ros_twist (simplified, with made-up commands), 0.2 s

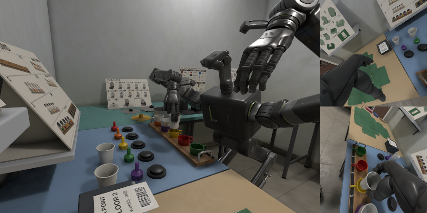R 441 -68 117, 0 0 -100, 64 77 -1, 44, tips 14 17 124, 24 76 125, 6 76 125, -10 41 61, -22 40 55. L 516 300 303, 0 -1 -100, -100 0 0, 96, tips 15 12 123, 21 -106 124, 4 -106 125, -13 -107 122, -28 -104 102. Base. Camera 914 475 327, -56 -80 -21, -82 57 3

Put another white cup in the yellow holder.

right_twist: {linear: {x: 0.005, y: 0.003, z: -0.060}, angular: {x: -0.01, y: -0.04, z: 0.00}}
right_gripper: {position: 0.029}
right_thumb: {thumb_x: 0.000, thumb_y: 0.000, thumb_z: 0.000}
right_index: {index_x: 0.000, index_y: 0.000, index_z: 0.000}
right_middle: {middle_x: 0.000, middle_y: 0.000, middle_z: 0.000}
right_ring: {ring_x: 0.000, ring_y: 0.000, ring_z: 0.000}
right_little: {little_x: 0.000, little_y: 0.000, little_z: 0.000}
left_twist: {linear: {x: 0.000, y: 0.000, z: 0.000}, angular: {x: 0.00, y: 0.00, z: 0.00}}
left_gripper: {position: 0.096}
left_thumb: {thumb_x: 0.000, thumb_y: 0.000, thumb_z: 0.000}
left_index: {index_x: 0.000, index_y: 0.000, index_z: 0.000}
left_middle: {middle_x: 0.000, middle_y: 0.000, middle_z: 0.000}
left_ring: {ring_x: 0.000, ring_y: 0.000, ring_z: 0.000}
left_little: {little_x: 0.000, little_y: 0.000, little_z: 0.000}
cmd_vel: {linear: {x: 0.000, y: 0.000}, angular: {z: 0.00}}
